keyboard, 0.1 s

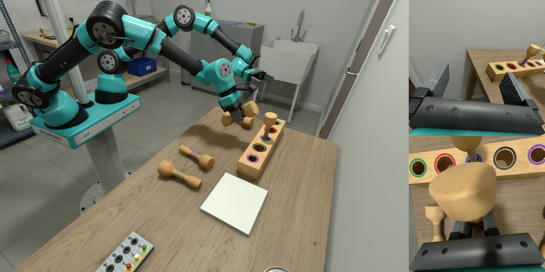R 152 408 699, 48 85 -24, -44 -1 -90, 21. L 309 365 979, 62 9 -78, -78 0 -63, 94. Camera 524, 2 59 81, 100 -4 0

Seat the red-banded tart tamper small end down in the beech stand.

R> d17 r8 w4 k2 l5 x21
